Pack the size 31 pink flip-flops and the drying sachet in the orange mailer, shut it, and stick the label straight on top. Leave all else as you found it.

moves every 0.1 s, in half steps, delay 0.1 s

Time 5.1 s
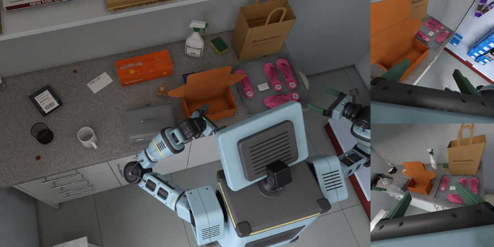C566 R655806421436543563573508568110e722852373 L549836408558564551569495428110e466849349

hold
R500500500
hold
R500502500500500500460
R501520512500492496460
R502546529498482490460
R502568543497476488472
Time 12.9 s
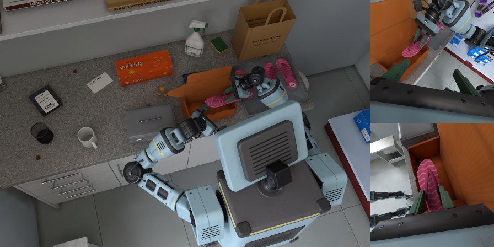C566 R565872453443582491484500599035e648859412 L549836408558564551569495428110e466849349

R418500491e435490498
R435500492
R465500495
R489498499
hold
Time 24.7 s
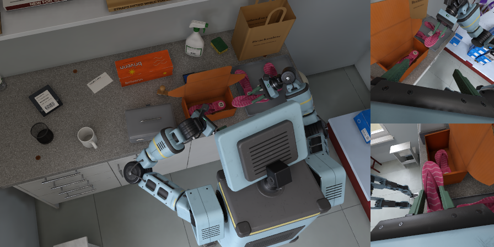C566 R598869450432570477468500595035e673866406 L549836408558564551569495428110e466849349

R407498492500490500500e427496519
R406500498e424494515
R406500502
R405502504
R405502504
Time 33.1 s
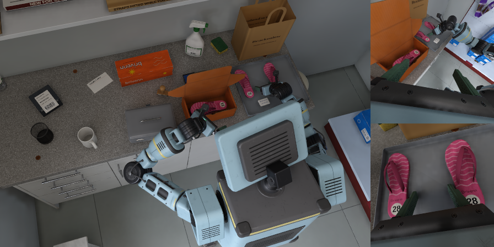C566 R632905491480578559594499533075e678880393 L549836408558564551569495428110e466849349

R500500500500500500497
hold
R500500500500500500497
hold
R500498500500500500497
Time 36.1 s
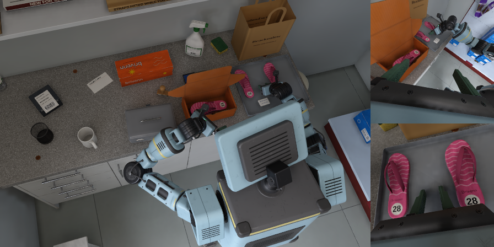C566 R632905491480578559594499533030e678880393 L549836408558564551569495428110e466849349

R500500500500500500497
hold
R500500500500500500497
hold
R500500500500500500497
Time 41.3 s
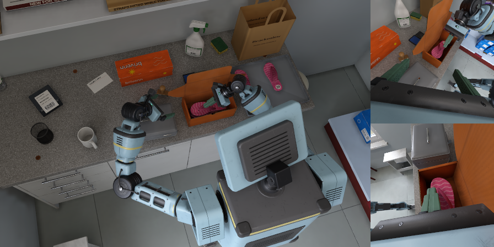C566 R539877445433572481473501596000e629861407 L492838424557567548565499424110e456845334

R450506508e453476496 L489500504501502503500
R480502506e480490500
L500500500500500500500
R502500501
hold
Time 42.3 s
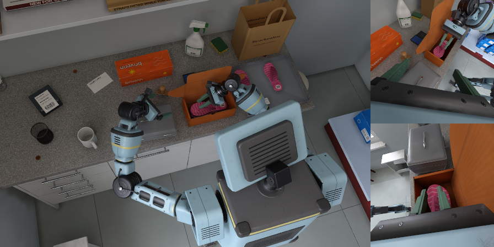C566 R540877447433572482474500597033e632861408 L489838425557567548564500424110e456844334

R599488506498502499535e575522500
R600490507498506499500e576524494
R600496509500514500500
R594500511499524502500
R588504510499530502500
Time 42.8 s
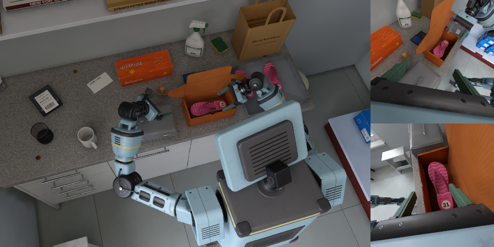C566 R571874449432572488483499598082e659870406 L489838425557567548564500423110e456844334

R577508510500532500500
R568510510500534500500e562526467
R559512510499534502500
R553514509499534502500
R550512510500536500500
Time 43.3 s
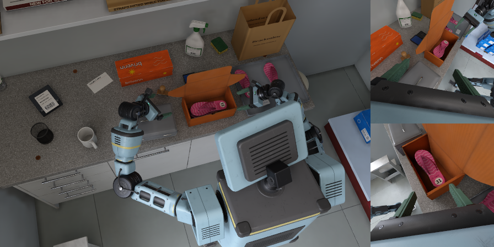C566 R590877451431571511515499599082e676876397 L490838425557567548564500424110e456844334

R547512509500536500500
R545514508499534502500
R545514508499534502500
R547514509500534500500
R545514508500534500500
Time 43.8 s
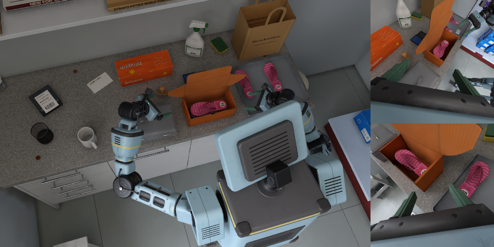C566 R604880453438571533547499588082e686880388 L490838425557567548564500423110e456844334

R545514508502536501500e518518466
R545514508502536501500
R548514507500534500500
R548514507500534500500
R548516507499536502500
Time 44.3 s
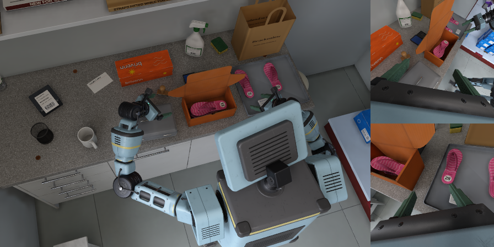C566 R617884455452570553573499568082e691884379 L490838425557567548564500424110e456844334

R548514507499536502500
R546514506500534500500
R547514504500534500500
R548514505500534500500
R548514505500534500500
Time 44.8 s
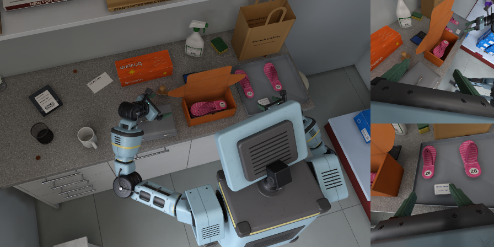C566 R630888457471570566592500540082e693887372 L490838425557567548564500424110e456844334

R536510504500526500500
R515506500500512500500
hold
hold
hold
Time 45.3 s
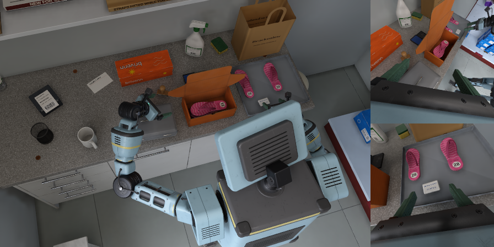C566 R636889457481569569597500526082e693889370 L490838425557567548564500424110e456844334

R488516521500494500500
R478532538500490500500
R478536538500490500500
R484536530500492500500
R489534519500494500500
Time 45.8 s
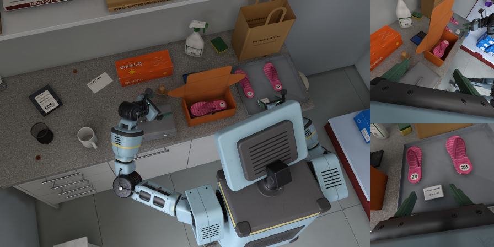C566 R632897465477570568595500533082e689889373 L489838425557567548564500424110e456844334

R496534509
R498534504
R498532504
R499518502
R500506500
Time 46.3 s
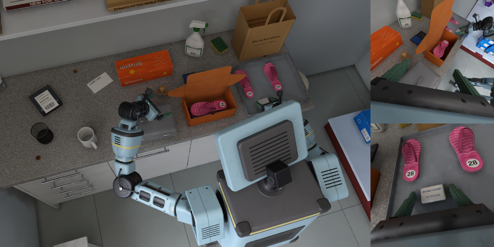C566 R631905466476570567594500534082e688891371 L490838425557567548564500424110e456844334

hold
hold
R500500500500500500497
R500500500500500500496
R500500500500500500497
hold
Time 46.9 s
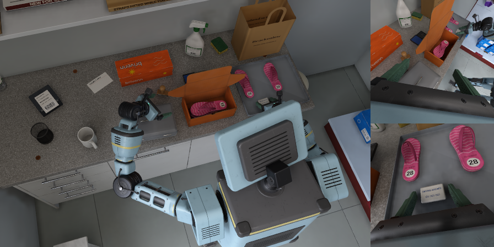C566 R631905466476570567594500534076e688891371 L490838425557567548564500424110e456844334

R500500500500500500497
hold
R500500500500500500497
hold
R500500500500500500497
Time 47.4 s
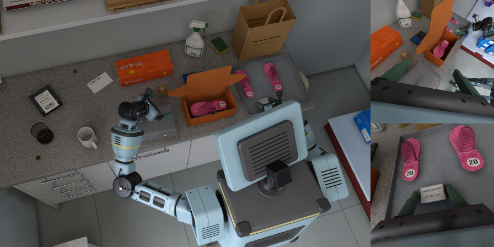C566 R631905466476570567594500534070e688891371 L490838425557567548564500424110e456844334

hold
R500500500500500500497
hold
R500500500500500500497
hold
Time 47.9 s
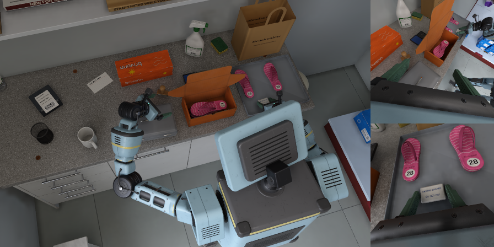C566 R631905466476570567594500534061e688891371 L490838425557567548564500424110e456844334

R500500500500500500497
hold
hold
R500500500500500500497
hold
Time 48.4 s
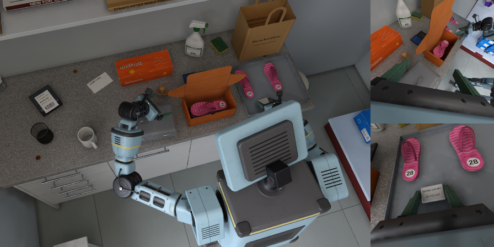C566 R631905466476570567594500534057e688891371 L490838425557567548564500424110e456844334

hold
R500492500500500500497
R503476499
R503452499
R500432500
R490422498502492501500
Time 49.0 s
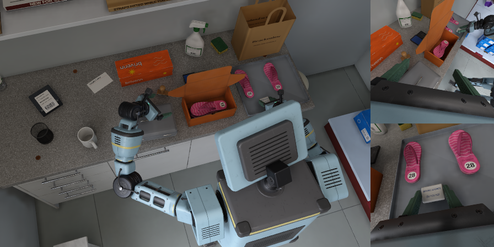C566 R631897466476570568594500534055e689888375 L490838425557567548564500424110e456844334

R474426490502480501500
R463444485502472501500e499482526
R456464481501466503500e499488517
R451480477501462503500
R451488477501462503500
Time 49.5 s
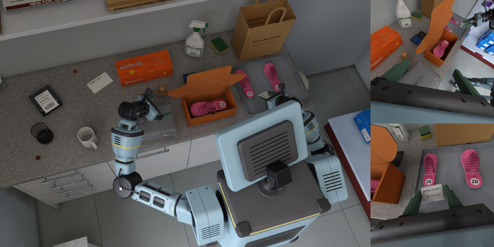C566 R622882463460568561584501555055e689883381 L490838425557567548564500424110e456844334

R453492478501464503500
R453492478503464504500
R453490478503462504500
R454490476501462503500
R454490476501462503500
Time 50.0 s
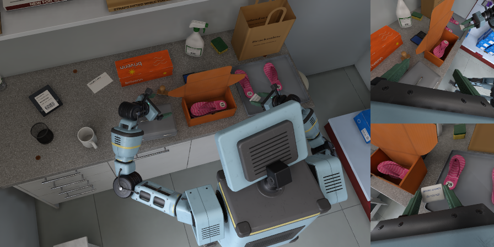C566 R609880457439566544559501580055e688881385 L490838425557567548564500424110e456844334

R454490476501462503500
R454490476501464503500
R454490476503464504500e470498521
R452492475503462504500
R451492477501462503500
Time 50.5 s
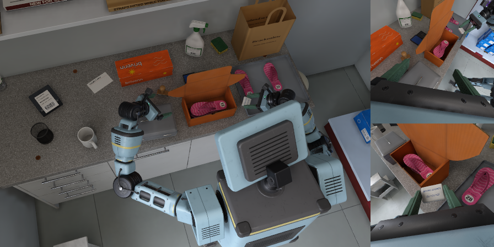C566 R596877450426564520527501596055e682879391 L490838425557567548564500424110e456844334

R447490477501464503500
R442492477501464503500
R433494478501462503500
R423494480501462503500
R412496485502468501500
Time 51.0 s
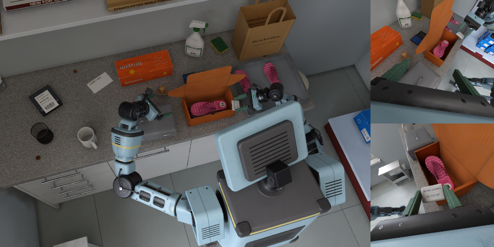C566 R579875444422562493491501600055e667876400 L490838425557567548564500424110e456844334

R402500492502474501500e409482526
R400504497502482501500
R398508505502492501500
R397510512
R399512512500500500500
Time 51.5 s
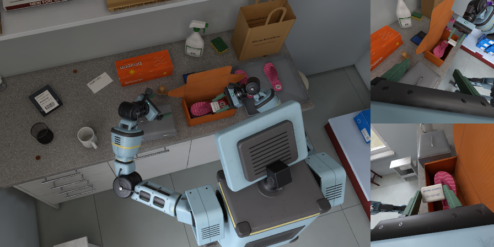C566 R555876443424561479474500596055e648871405 L489838425557567548564500424110e456844334

R408510512
R422508512
R447506509
hold
R496500503
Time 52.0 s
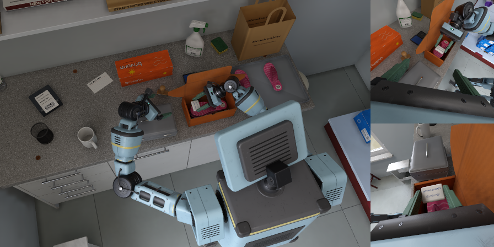C566 R531879446424561479473500596055e627862406 L489838425557567548564500424110e456844334

hold
hold
R500518504
R500536509
R500538509500498500500
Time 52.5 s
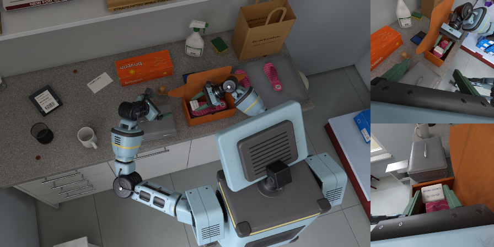C566 R532881447424561479474500596055e627863406 L489838425557567548564500424110e456844334

R500530504
R499526502
R500524500
R500514500
hold
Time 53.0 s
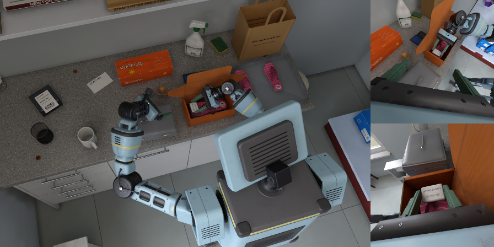C566 R532889448424561478473500596055e626864405 L490838425557567548564500424110e456844334

hold
hold
R500500500500500500519 L507502508497504505460
L514504518495508511460
L518504524491510514460
R500498500 L517504526491510514460
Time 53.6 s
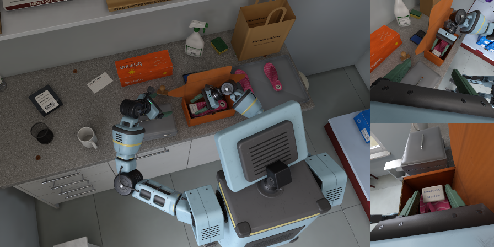C566 R531889448424561479473500596074e626864405 L491839427555571544561501421089e459842341

R501480498e498502499 L518504524493510514460
R502458496 L517504521493510514469
R505436494501500498500 L514504522494510513500
R518422495 L516504523494510513500
R547430504502500492500 L518506524493510514500
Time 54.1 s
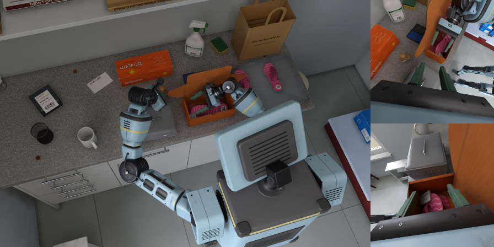C566 R532878447424562479473499596074e628862407 L496840434549580533553503415036e465837352

R576450516504500486500 L518504524491510514500
R591464523505500485500 L516502523491510514500
R598474526503500484500 L516502523494510513500
R600474527503500484500e554482516 L516504523494510513500
R600476527506500483500e551482513 L514504522493510514500
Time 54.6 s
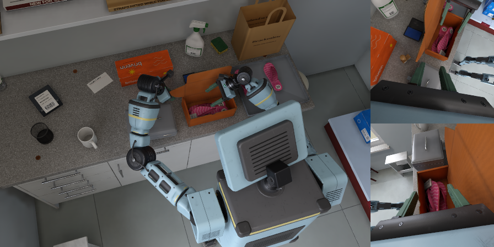C566 R555866452433572482473500596074e643857413 L501841440542588522544502410036e472831362

R600478527506500483500 L514504522493510514500
R601476530504500482500 L515504525493510514500e528462529
R599476529504498482500 L514506526493510514500e533462529
R597476530504498482500e552460511 L511508527494510513500
R587478545506500483500e545446512 L510516531495510511500
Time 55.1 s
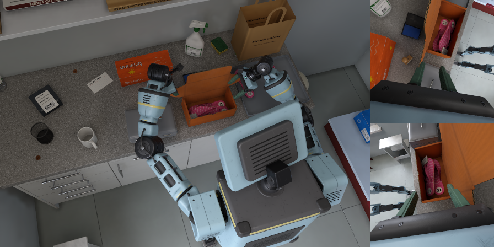C566 R583859459445582485473499596074e658848416 L505842447531594512534501406036e482822371

R575484562504500482500 L505526536496508509500
R551488575503500484500 L500526533497504505500
R528496582504500486500 L494528528498500504500
R511500571505500489500 L492524521
R503498561504500491500 L495516515
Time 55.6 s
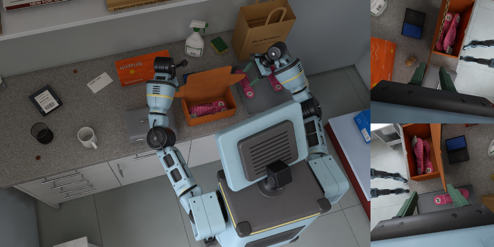C566 R598856477457590488473500596074e653831420 L506849455526596508530500404036e493819377

R499500539503502493500 L498510508
R499500517
hold
hold
hold
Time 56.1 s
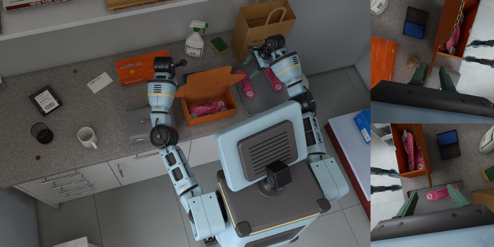C566 R599856484461591489473500596074e646825420 L505851457526596508530500405036e494819378

hold
hold
R498502499
hold
hold
R498502499500500500460 L500502500500502500494
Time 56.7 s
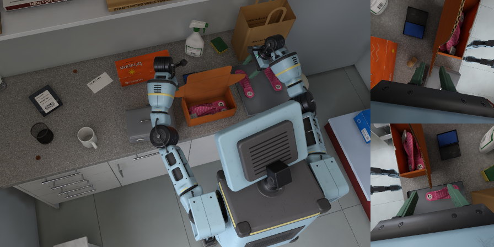C566 R598856484461591490473500596074e646825420 L505851457526596508530500405036e494819378

R492514494500500500460 L503516499
R488526488500500500460 L508532497501502498500
R485532489 L510538498
R486532493 L511534501
R486530496499500502500 L510532502
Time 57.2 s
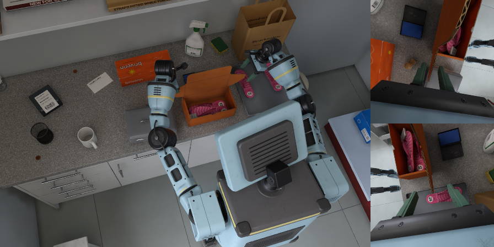C566 R596862482461591490474500596070e648830420 L507858456527596508528500404030e492824377

R488528497499500502468 L508530502
R492516498 L506518501
R496506498 L502506501
hold
hold
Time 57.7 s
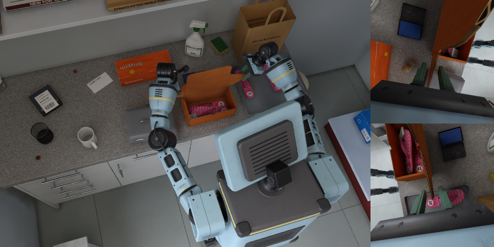C566 R594866481460591489474500596030e648833419 L508863457527596508529500404030e492827377

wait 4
R502498501
hold
hold
hold
R500500500500500500470 L500500500500500500470
hold
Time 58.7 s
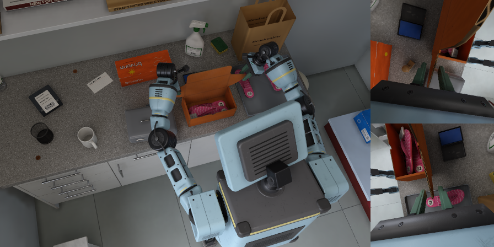C566 R594866481460591489474500596030e648833420 L508863457527596508529500404030e492827377

hold
hold
hold
hold
R499500493500508500500 L501500498500492500500
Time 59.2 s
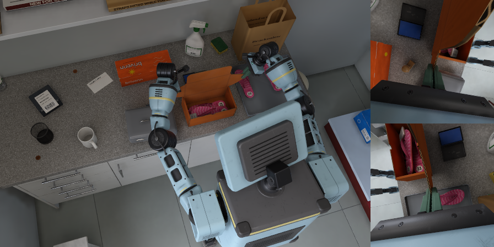C566 R594866481460591489474500596002e648833420 L508863457527596508528500404002e492827377

R499502484500524500500 L503500493500478500500
R500502476500534500500 L508500488500468500500
R499502473500536500500 L510502487500464500500
R497502472498536499500 L512502488500462500500
R497504474498536499500e525534490 L511502490498464499500
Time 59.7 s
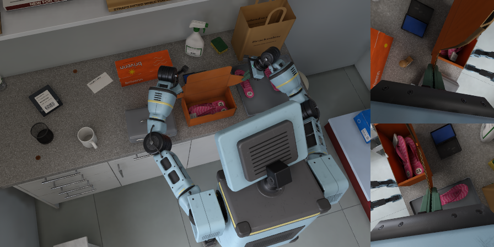C566 R595866477459591500500499600002e660843418 L509863454524596515552501414002e485831372

R494504475498536499500 L513502491498464499500
R492504474498534499500 L513502491498464499500
R490504475498534499500 L515502492500464500500
R488504474498536499500 L516502494500464500500
R487502476498536499500 L516502494498464499500
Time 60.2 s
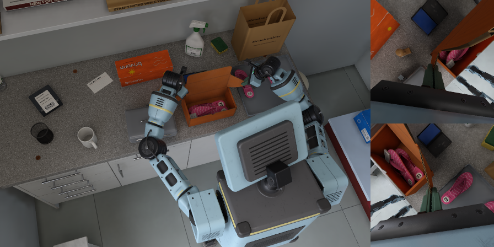C566 R594866470462591515534500594002e665850415 L511863452517596522578500438002e481834369

R487502476498534499500 L516502494498464499500
R484502477498532499500 L516502494500466500500
R482502478498534499500 L518502495500466500500
R481502480498534499500 L518502495498464499500
R481502480498534499500 L519502498500466500500
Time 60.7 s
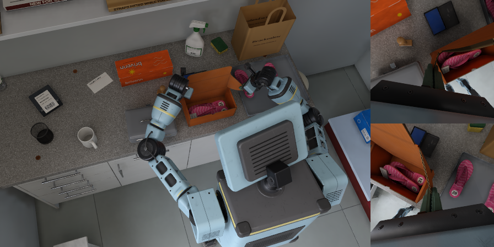C566 R590866465469591527565500576002e664852414 L514863450509596527595500469002e481835369

R478502481497534501500 L519502498500466500500
R478502481497532501500 L517502497500466500500
R477502483498532499500e478492505 L518502500500466500500
R475504482500532500500e481484509 L518502500502466501500
R475504484501532503500e482478509 L518502500502466501500
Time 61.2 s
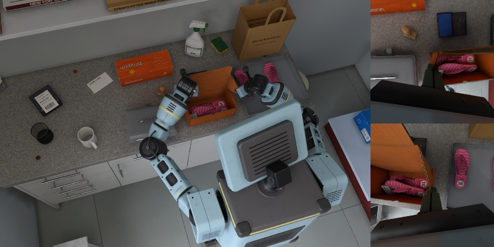C566 R585866460480591537587500548002e658852415 L518863450499596528600500503002e483836371

R474504485501532503500e482470511 L518502500504466502500
R476508485505528503500e488478507 L520504496508470502500
R482516481514522507500e499496502 L518510491518476504500
R488524479524512509500e519504498 L517514483525486507500
R497528479529502509500e532512493 L515518478531498510500
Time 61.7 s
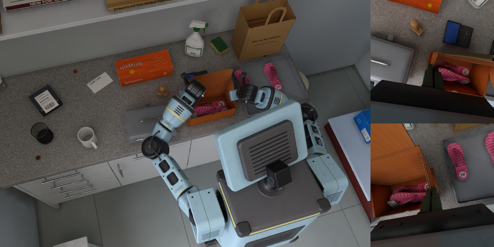C566 R581869457489585551598501521002e658848416 L521864448488592537595499532002e482840369

R500530480532494508500 L513520477532504511500e473538468
R502532481532490508500 L510522478532508513500
R500532485532490506500 L509524480532508513500
R500532487531492505500e530508492 L511524481530506512500
R499526488522492504500e523482502 L511520485523506508500
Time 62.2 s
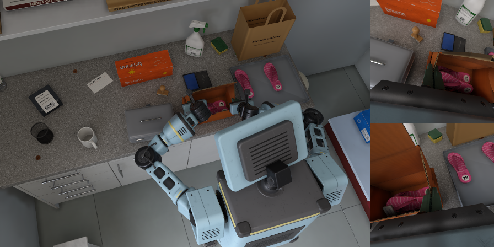C566 R582876453482564575597501523002e668855413 L522869442480574564595499531002e475849359

R497514492e511482505
R494506495501494498500e501492503 L507506499501504503500
hold
hold
L505504503497502501540
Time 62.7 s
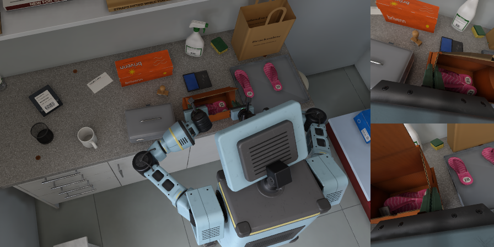C566 R583878452480557580597501523002e669852413 L523870441479568570596499530002e474851358

L505504503497502501540
L505504503497504501540
L505504503497504501540
L506504501497502501540
L504504502499502502540
R498504499498498499500 L499500502500502500540
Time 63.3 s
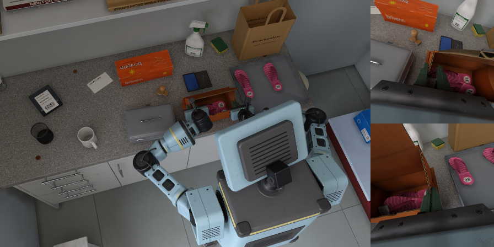C566 R582878452479557580597500525002e669852413 L524871441479568570596500528036e474851358

L497500501498500499532
hold
L500500500
L500496496500502500500
L498480477499508502500
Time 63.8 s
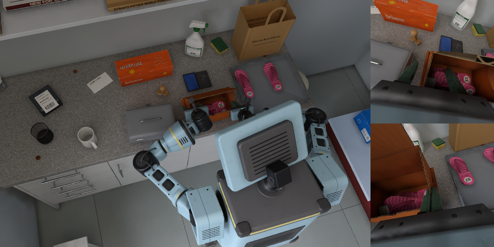C566 R582878452479557580597500525002e669852413 L524871441480569570596500528068e474851358

L494464462496514505500
L488458464492522507500
L483458479490528507500
L480464495489530508500
L480468504489530508500
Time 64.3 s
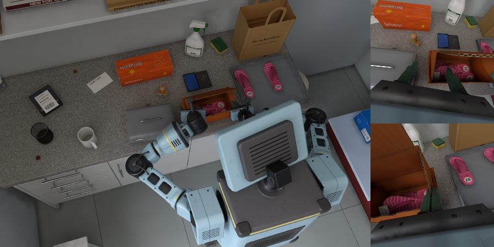C566 R582878452479557579597501525002e669852413 L520860434491572568600507506068e466843352

L481470509489532508500
L481470509489532508500
L479470508489532508500
L481470509489532508500
L481470509489532508500
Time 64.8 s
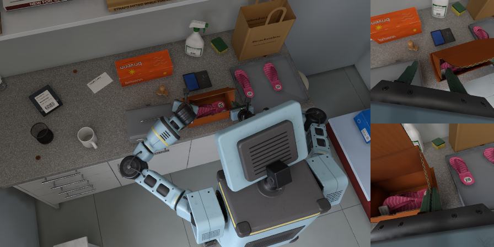C566 R582878452479557580597500525002e669852413 L515852436505579561596514475068e462835350

L482468509489532508500
L486470511489532508500
L492470516489532508500
L500472520489530508500
L508472526489532510500
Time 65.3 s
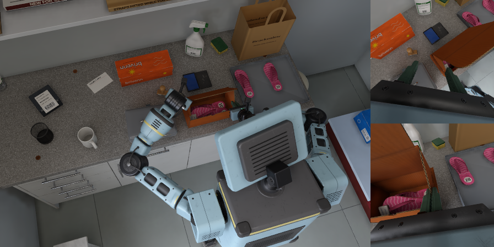C566 R582878452479557580597500525002e669852413 L512843439516585550582517445068e465829354

L520472533489532508500
L532472539489532508500
L542476542489532508500
L550478543491530509500
L563486540491530509500
